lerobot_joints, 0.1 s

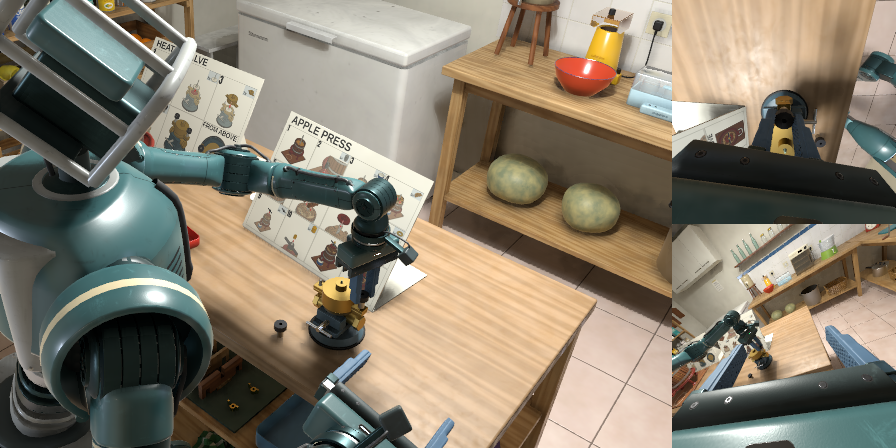R joints -10 29 62 138 -78 82 -7, 328 -343 357, 81 56 -18, 50 -82 -28, 110. L joints 66 20 -67 84 66 -101 160, 504 83 126, 0 0 -100, -97 -24 0, 25. Torso joints 405. Base. Camera 3 -795 949, 37 75 -55, 92 -39 8
{"right_j1.pos": -10.4, "right_j2.pos": 29.0, "right_j3.pos": 62.5, "right_j4.pos": 138.2, "right_j5.pos": -77.7, "right_j6.pos": 81.9, "right_j7.pos": -7.0, "right_grip.pos": 100, "left_j1.pos": 66.0, "left_j2.pos": 20.3, "left_j3.pos": -66.7, "left_j4.pos": 83.7, "left_j5.pos": 65.7, "left_j6.pos": -100.9, "left_j7.pos": 160.4, "left_grip.pos": 22, "t1.pos": 405.0, "forward.pos": 0.0, "left.pos": 0.0, "turn_left.pos": 0.0}

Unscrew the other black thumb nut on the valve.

{"right_j1.pos": -10.4, "right_j2.pos": 29.0, "right_j3.pos": 62.5, "right_j4.pos": 138.2, "right_j5.pos": -77.7, "right_j6.pos": 81.9, "right_j7.pos": -7.1, "right_grip.pos": 100, "left_j1.pos": 66.4, "left_j2.pos": 20.4, "left_j3.pos": -67.4, "left_j4.pos": 83.7, "left_j5.pos": 66.2, "left_j6.pos": -100.5, "left_j7.pos": 154.2, "left_grip.pos": 36, "t1.pos": 405.2, "forward.pos": -0.1, "left.pos": -0.1, "turn_left.pos": 0.0}
